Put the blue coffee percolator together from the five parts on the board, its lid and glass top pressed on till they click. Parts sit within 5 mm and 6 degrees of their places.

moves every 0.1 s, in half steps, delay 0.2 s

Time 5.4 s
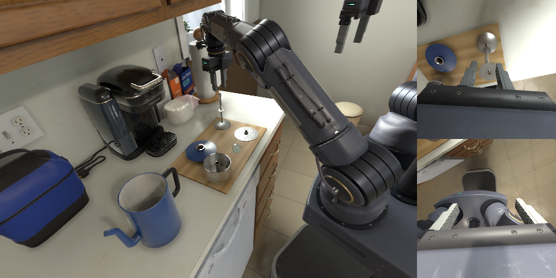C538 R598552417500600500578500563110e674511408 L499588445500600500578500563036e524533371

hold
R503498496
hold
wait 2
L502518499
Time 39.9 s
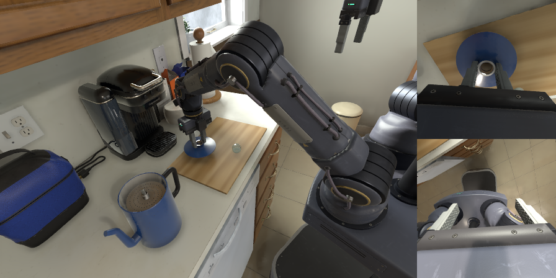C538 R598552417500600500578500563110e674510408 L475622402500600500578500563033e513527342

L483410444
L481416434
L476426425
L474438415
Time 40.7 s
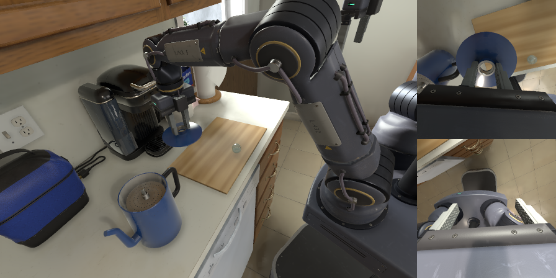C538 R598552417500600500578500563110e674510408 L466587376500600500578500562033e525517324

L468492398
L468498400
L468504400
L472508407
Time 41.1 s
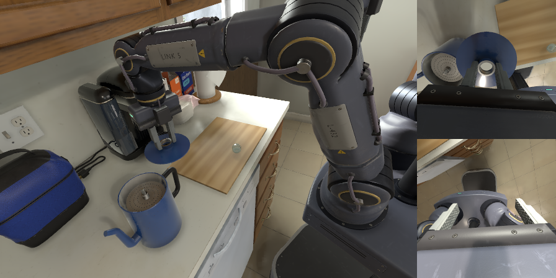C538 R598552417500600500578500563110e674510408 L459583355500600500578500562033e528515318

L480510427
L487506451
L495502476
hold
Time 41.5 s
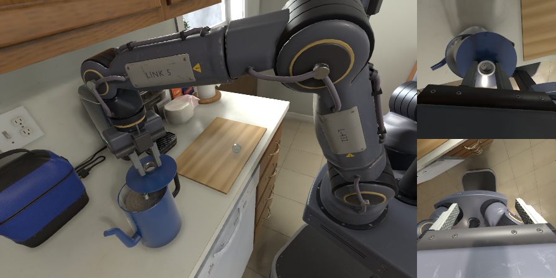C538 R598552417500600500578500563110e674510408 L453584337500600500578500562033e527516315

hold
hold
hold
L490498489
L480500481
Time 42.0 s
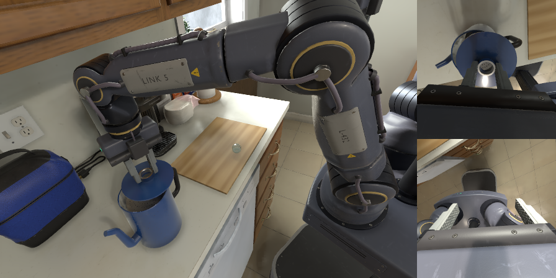C538 R598552417500600500578500563110e674510408 L451585333500600500578500562033e527516314

L480508481
L488514488
L496516493
L501518497
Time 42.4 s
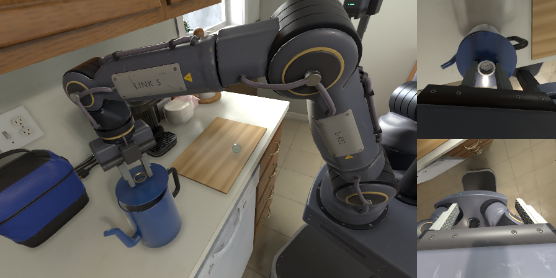C538 R598552417500600500578500563110e674510408 L448586330500600500578500562033e524518315

L504518500
L503516501
hold
L504502498
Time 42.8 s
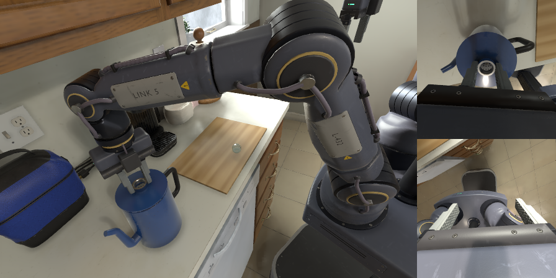C538 R598552417500600500578500563110e674510408 L447590329500600500578500562033e523518315

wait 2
L504512498
L504520498
L504522498
hold
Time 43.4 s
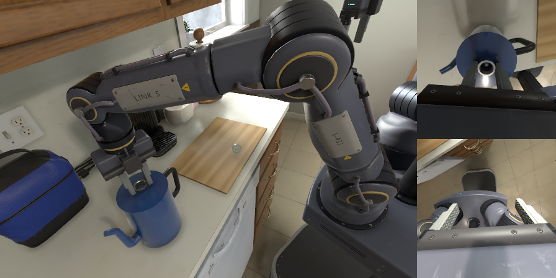C538 R598552417500600500578500563110e674510408 L447591329500600500578500563033e523519315

hold
L504510498
L504502498499502498510
L504500498499502498509
hold
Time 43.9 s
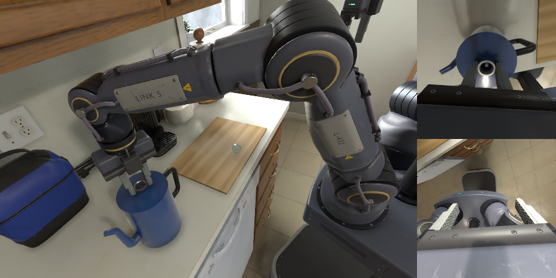C538 R598552417500600500578500563110e674510408 L447592329499600500578501563033e523518315

hold
hold
hold
hold
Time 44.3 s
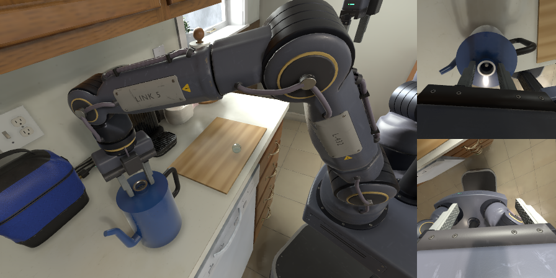C538 R598552417500600500578500563110e674510408 L447592329500600500578500562042e523519315

hold
L503478501500500500513
L507458505
L527452527
L550460551
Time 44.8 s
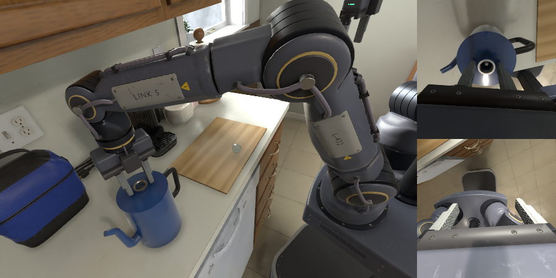C538 R598552417500600500578500563110e674510408 L447589329500600500578500562042e523518315

L566478570
L572498578
L572512578
L570518579
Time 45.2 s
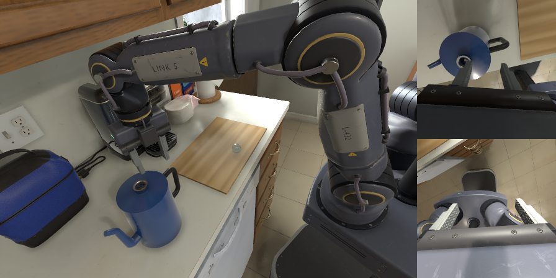C538 R598552417500600500578500563110e674510408 L457583341500600500578500562055e530515315

L570524579
L569530577
L570532575
L571536576
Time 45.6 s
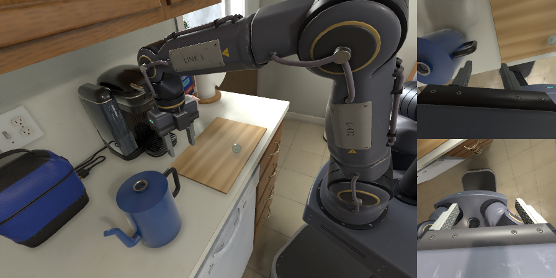C538 R598552417500600500578500563110e674510408 L470587356500600499578501562055e535512315

L568540576
L565542573
L567546572e477510522
L567548572
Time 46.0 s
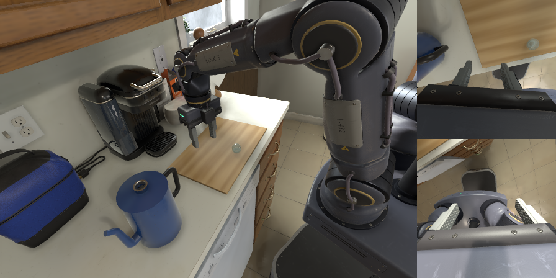C538 R598552417500600500578500563110e674510408 L486596373500600499578501562055e535512317

L563552569
L560554568
L559558565
L552556557
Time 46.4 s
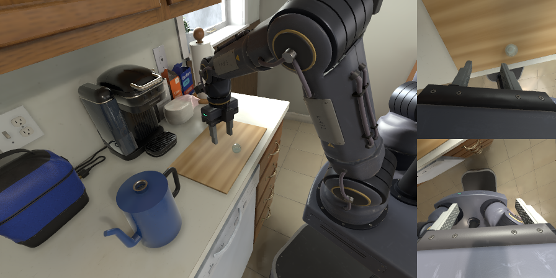C538 R598552417500600500578500563110e674511408 L498605386500600499578501562055e530514323

L540544541
L527532527
L515516513
hold
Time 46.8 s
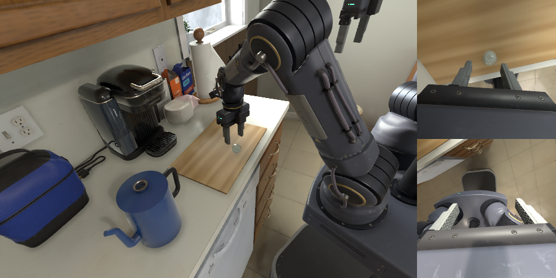C538 R598552417500600500578500563110e674511408 L509618399500600499578501562055e525517334

hold
hold
hold
hold
L499498498
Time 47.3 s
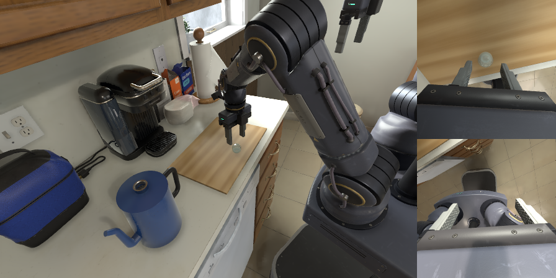C538 R598552417500600500578500563110e674511408 L510619400500600500578500562055e524518336

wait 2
L501500497
hold
L501504497
L504522494
L505542491
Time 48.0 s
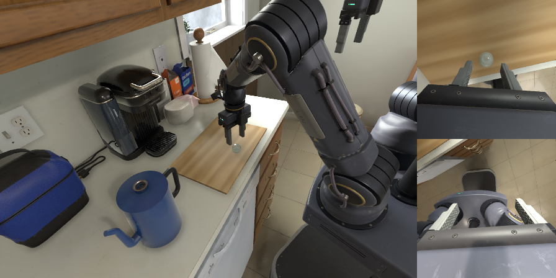C538 R598552417500600500578500563110e674511408 L510619400500600500578500562055e524518336

L504550494
L504546498
L502528499
hold
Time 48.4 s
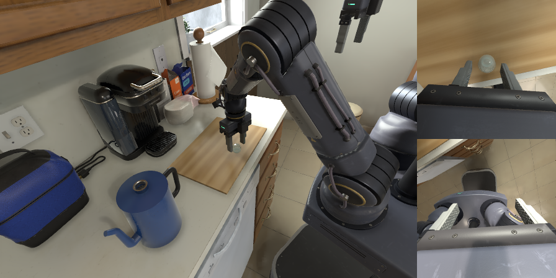C538 R598552417500600500578500563110e674511408 L510626399500600500578500562055e522520339

hold
L502498499500500500460
L502498499500500500460
L502498499500500500460
hold
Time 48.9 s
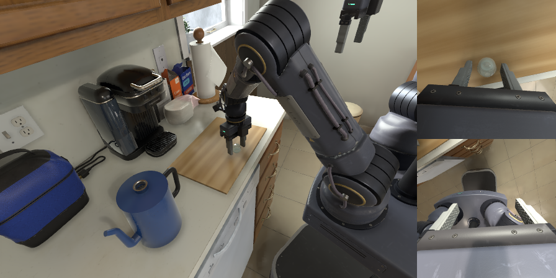C538 R598552417500600500578500563110e674511408 L510630399500600500578500562055e521521340

L502498499500500500461
hold
hold
hold
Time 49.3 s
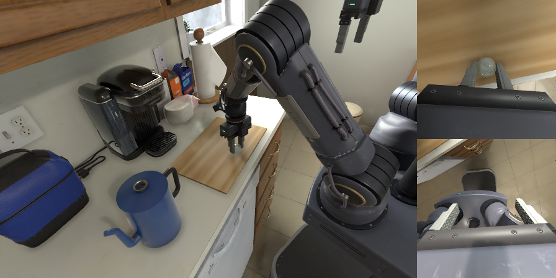C538 R598552417500600500578500563110e674511408 L510630399500600500578500562034e521521340

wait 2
L496480493
L490458485
L477436471
L464426460
L454422447
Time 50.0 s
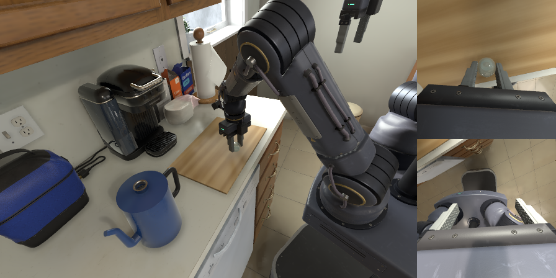C538 R598552417500600500578500563110e674511408 L509626398500600500578500562034e522519337

L450424440
L447432437
L443436434
L442440433
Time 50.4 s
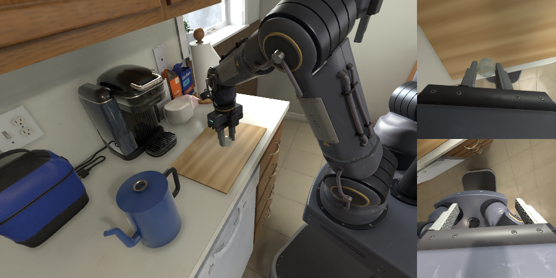C538 R598552417500600500578500563110e674511408 L500611388500600500578500562034e528515325

L441442429
L440448427
L437452426
L436456424
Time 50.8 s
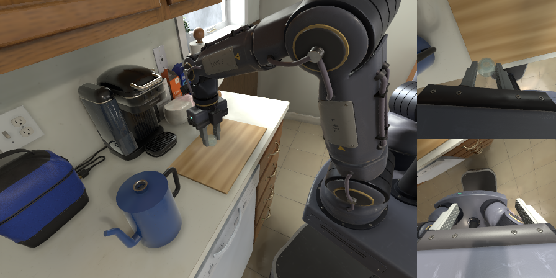C538 R598552417500600500578500563110e674511408 L489599376500600500578500562034e534512317

L436462424
L435468423
L432470420
L432476420
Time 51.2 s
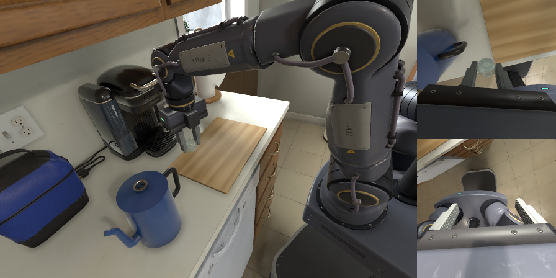C538 R598552417500600500578500563110e674511408 L475590361500600500578500562034e536512314

L431482418
L433490422
L438496428
L452498443
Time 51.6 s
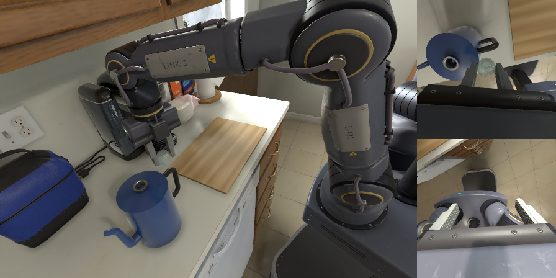C538 R598552417500600500578500563110e674511408 L459584342501600500578500562034e531514315

L470500461
L488500479
hold
L502498499
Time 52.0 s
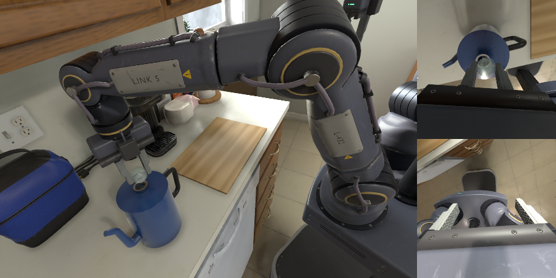C538 R598552417500600500578500563110e674511408 L448584330501600500578500562034e524518315

hold
hold
L503506501
L504516503
L504522500
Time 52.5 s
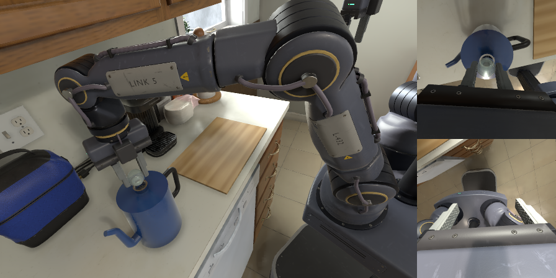C538 R598552417500600500578500563110e674511408 L447584329500600500578500562034e524518315

L504522498
L502512499
L503504501
hold
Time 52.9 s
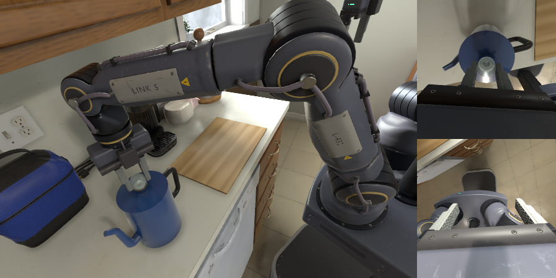C538 R598552417500600500578500563110e674511408 L447588329500600500578500562034e523518315

hold
L503512501
L503520501e496504491
L502522499
hold
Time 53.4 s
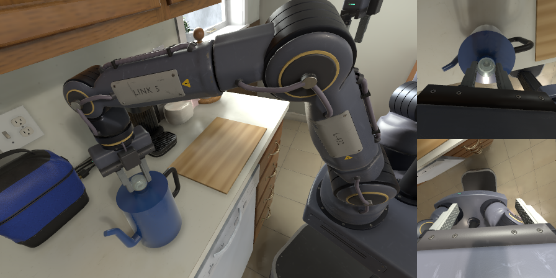C538 R598552417500600500578500563110e674511408 L447589329500600500578501562034e523518315

hold
L503510501
L503502501502500499510
L503500501500500500509
L503500501500500500500
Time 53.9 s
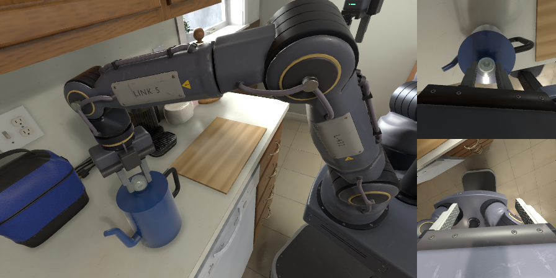C538 R598552417500600500578500563110e674511408 L447589329500600500578501562034e523519314

hold
hold
hold
L502494499500500500516
